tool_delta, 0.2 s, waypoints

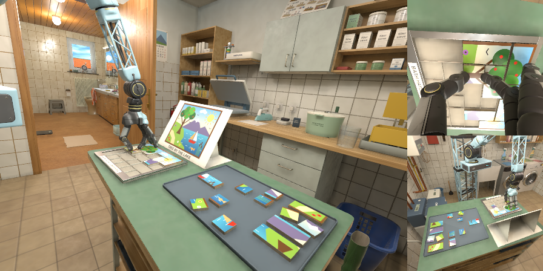R -316 317 887, 0 100 0, 72 1 70, 24, tips 0 -25 176, 30 106 171, 0 22 178, -30 98 175. Base. Camera 363, 2 26 97, 100 -8 0

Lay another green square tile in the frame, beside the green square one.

R500500503500500500485t500507497i500502499m500487496r500500500 B500500500
